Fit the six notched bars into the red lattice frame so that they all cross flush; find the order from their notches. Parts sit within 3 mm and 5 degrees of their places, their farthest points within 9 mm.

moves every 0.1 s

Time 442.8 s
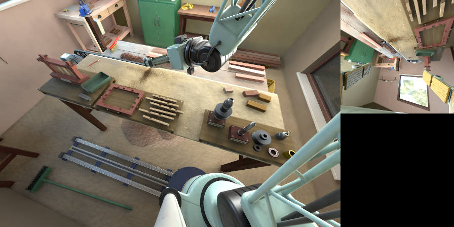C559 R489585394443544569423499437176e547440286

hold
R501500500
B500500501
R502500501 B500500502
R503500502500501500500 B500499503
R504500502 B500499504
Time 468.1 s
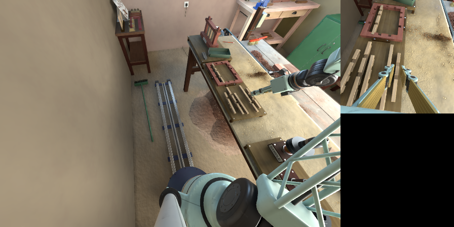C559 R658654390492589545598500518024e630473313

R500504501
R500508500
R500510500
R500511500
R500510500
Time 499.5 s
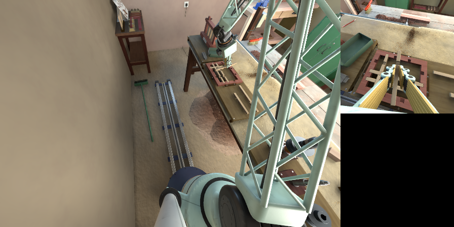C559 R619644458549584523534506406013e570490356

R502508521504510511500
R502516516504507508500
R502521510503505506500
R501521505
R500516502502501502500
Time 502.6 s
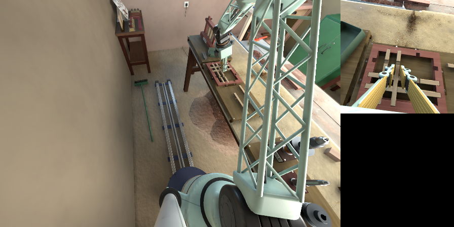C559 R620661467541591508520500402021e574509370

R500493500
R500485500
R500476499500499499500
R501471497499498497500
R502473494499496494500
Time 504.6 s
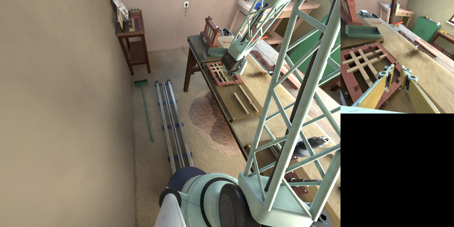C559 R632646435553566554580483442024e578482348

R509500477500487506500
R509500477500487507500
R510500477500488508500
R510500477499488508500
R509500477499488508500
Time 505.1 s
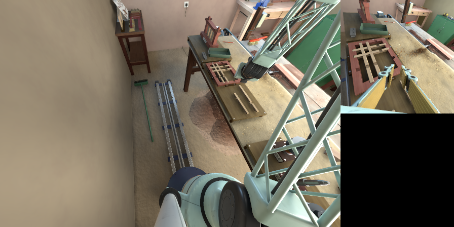C559 R636646423532571563592493461024e595475337

R509499478499489508500
R510500478498489508500
R510500479497489507500
R510500478497489506500
R509499478497489506500
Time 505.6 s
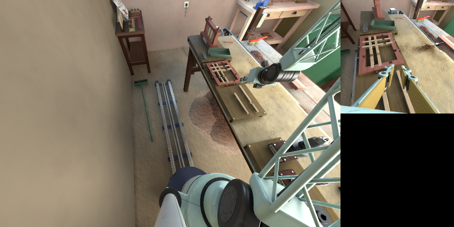C559 R640646411512576564598502479024e610471325

R509500478496488505500
R510500478495488504500
R510500478494488502500
R510500478493488500500
R510500478493487499500
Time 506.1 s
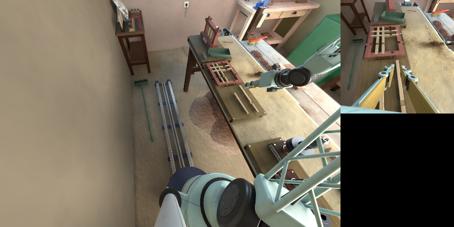C559 R645647399496582558600505499024e620469315

R510500477492487498500
R509500478492487497500
R507504481492489496500
R507510485493491497500
R504515492495494498500
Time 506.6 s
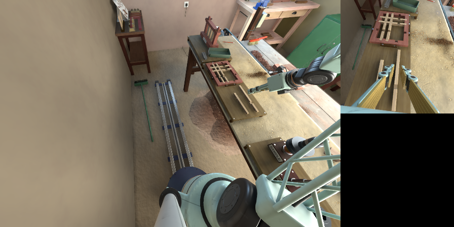C559 R649649388490588546598501519024e624467310

R502517495497497498500
R501514498
R500509499
R500504500
hold
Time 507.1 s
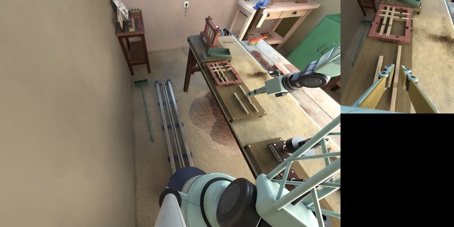C559 R649654388491589544598500520024e626471313

hold
R500502500
R500505500
R500508500
R500509500
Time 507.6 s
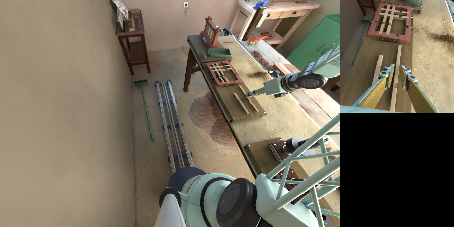C559 R649656388491589544598500520024e627472315

R500510500
R500510500
R500508500
R500506500
hold
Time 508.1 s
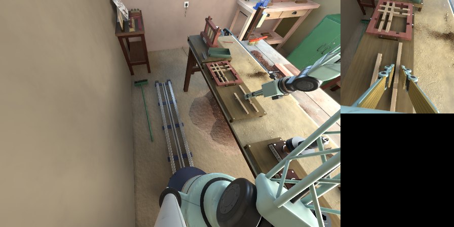C559 R649661388491589544598500520024e629475317

hold
hold
R500500500500500500475
hold
hold
hold
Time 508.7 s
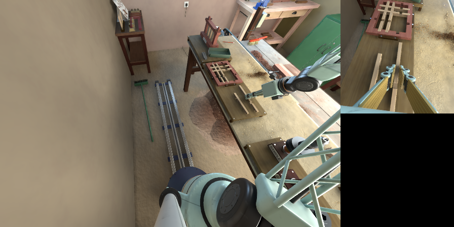C559 R649661388491589544598500520014e629475317

hold
hold
hold
hold
R500495500
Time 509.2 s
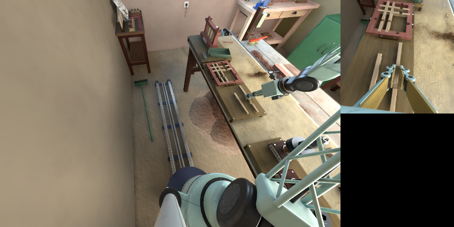C559 R649661388491589544598500520013e629475317

R500489500
R500481501
R499476504
R497476511500499499500
R494480521
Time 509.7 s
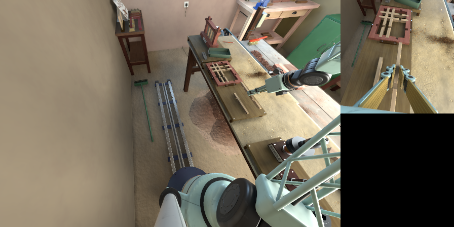C559 R649651390491589545598500520013e624469313

R491489534500500498500
R488495543
R486498549502500497500
R486499551502500497500
R486499552502501497500
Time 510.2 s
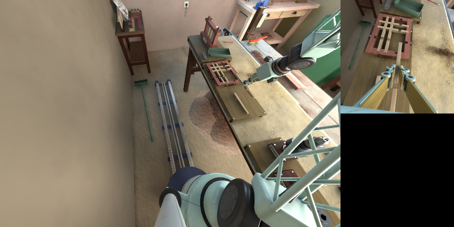C559 R642648411494590544598496521013e615471323

R486499553502501497500
R486498553503500497500
R486498552503500497500
R486498553502500497500
R486498552502500497500
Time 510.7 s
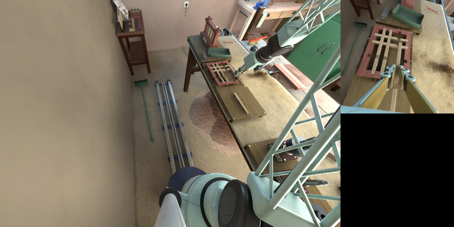C559 R635649438499589545597491520013e606478336

R487498549502501497500
R488498544503501498500
R490502537503500498500
R493508529
R495513518502500499500
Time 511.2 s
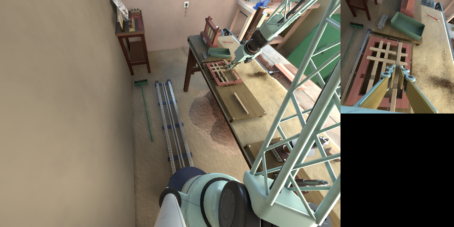C559 R629650458502589546597487520013e600486346

R497514510
R499511505
R500508502
hold
hold
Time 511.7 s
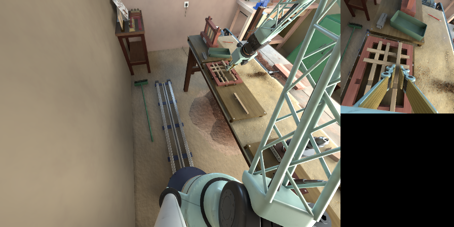C559 R628655461503588547597486519013e600490350

hold
hold
R500501499
R500502498
R501503499
R500504499
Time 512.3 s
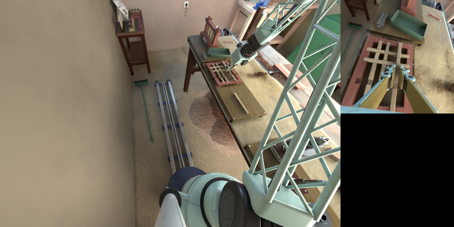C559 R629656461503588547597486519013e600490350

R500506500
R500506500
R500505500
R500504499
R499503500
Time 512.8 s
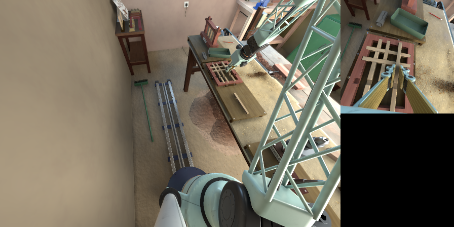C559 R629659460503588547597486520013e601492351

R499503500499500501500
R499503500499500504500
R501504500498500507500
R503504501499500509500
R504504500498500509500
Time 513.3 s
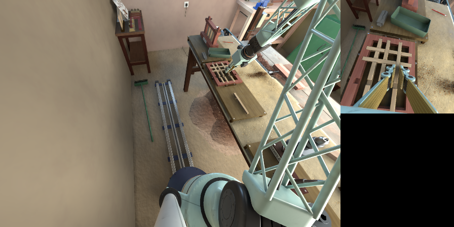C559 R629660460496589545598495520013e605495352

R503502500499500506500
hold
R500502500
hold
R500502500500500500510
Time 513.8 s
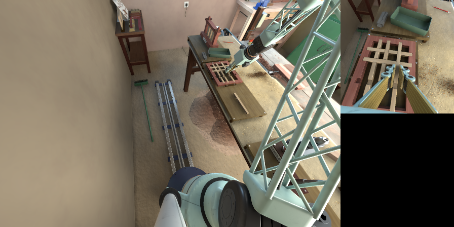C559 R629661461491589544598500520013e607496352

R500502500500500500508
hold
hold
R500499500
R500495500
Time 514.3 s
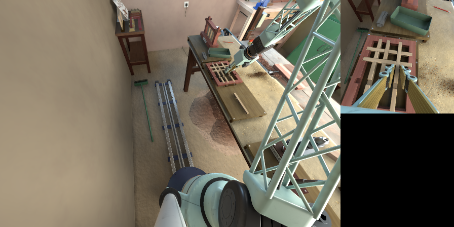C559 R629661461491589544598500520022e607496352

R500489500
R500479498
R501472494500500500503
R501471483
R501477472
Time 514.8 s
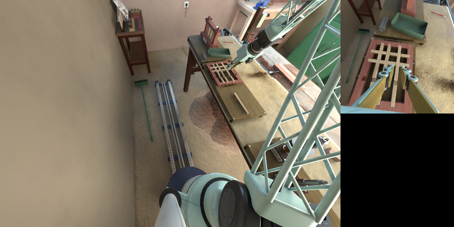C559 R629650457491589544598500520024e606488346

R501486460
R501493451
R501499446499499501500
R501501444
R501501444
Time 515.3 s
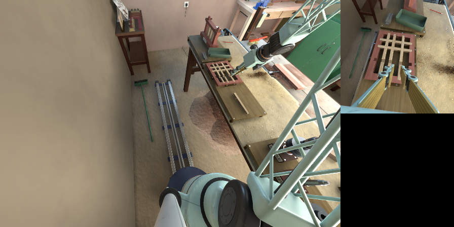C559 R630646433491589545598499520025e607476332

R501502444498499500500
R500502443
R500502443497499501500
R500502443
R500503444
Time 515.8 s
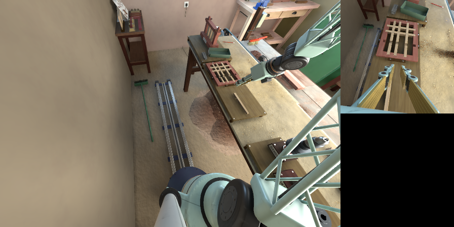C559 R631646404491589545598499521024e610466319

R500503447
R500503451498498500500
R500507460
R499512469
R499516480
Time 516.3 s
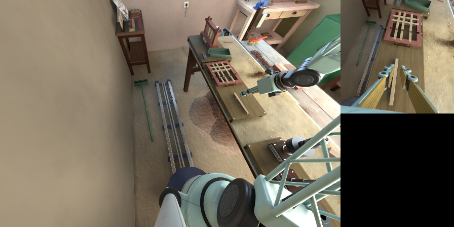C559 R632648381491589544598499522024e615462309

R499518488
R500515495
R500510498
R500504499
hold
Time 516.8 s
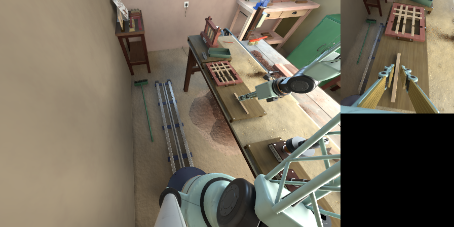C559 R632654378490590543597500522025e618466312

hold
hold
R500502501
R499505501499501500500
R499508501
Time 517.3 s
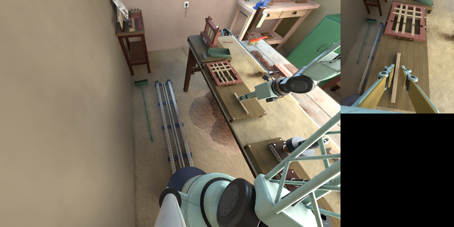C559 R631655378490590543598500522024e618467313

R500510500
R501511500
R500510500
R500507500
R500505500
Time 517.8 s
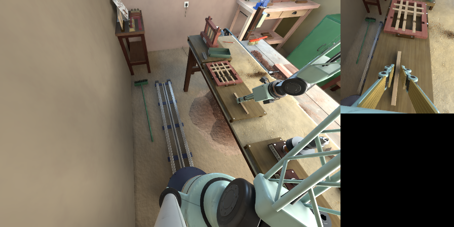C559 R631660378491590542598500522024e621470317

R500503500
hold
hold
R500500500500500500475
hold
hold
